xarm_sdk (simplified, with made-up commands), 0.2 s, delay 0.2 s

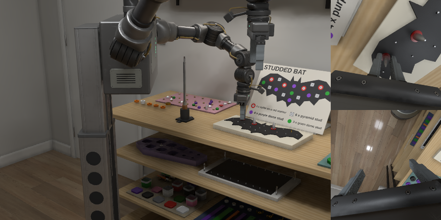R 477 -416 450, 0 0 -100, 0 100 0, 110. L 535 307 46, 0 0 -100, -27 -96 0, 21. Base. Camera 286 -1647 679, -6 95 -29, 100 6 -2
right.set_servo_cartesian([476.8, -415.8, 449.9, -180.0, 0.0, 180.0])
right.set_gripper_position(850)
left.set_servo_cartesian([535.2, 307.5, 45.7, 179.7, 0.0, -15.8])
left.set_gripper_position(163)
base.move(0.0, 0.0, 0.0)

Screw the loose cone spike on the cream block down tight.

right.set_servo_cartesian([476.9, -415.8, 450.0, -180.0, 0.0, 180.0])
left.set_servo_cartesian([534.8, 307.3, 46.0, 180.1, 0.2, 32.7])
